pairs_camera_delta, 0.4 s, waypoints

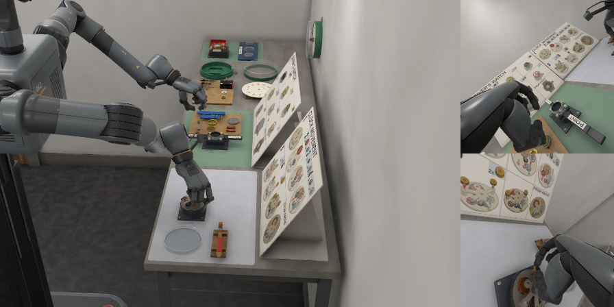R -93 147 1679, -1 84 55, 57 45 -68, 0, tips 15 35 107, 25 57 109, 6 45 63, -13 42 57. L -119 -161 2032, 34 86 39, -86 12 50, 9, tips 17 -28 107, 26 -64 109, 6 -43 74, -13 -40 66. Base. Camera 1092, 1 -84 -55

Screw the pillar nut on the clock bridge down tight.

R: position x=-4 y=+1 z=+1 rotation rx=+0.0 ry=+19.8 rz=+13.3 thumb thumb_x=+4 thumb_y=+11 thumb_z=-5 index index_x=-1 index_y=-14 index_z=-9 middle middle_x=+0 middle_y=+0 middle_z=+0 ring ring_x=+0 ring_y=+0 ring_z=+0 | L: position x=-1 y=+0 z=-1 rotation rx=+0.0 ry=+0.0 rz=+0.0 thumb thumb_x=+0 thumb_y=+0 thumb_z=+0 index index_x=+0 index_y=+1 index_z=+0 middle middle_x=+0 middle_y=+0 middle_z=+0 ring ring_x=+0 ring_y=+0 ring_z=+0 | base forward=+0 left=+0 turn_left=+0.0
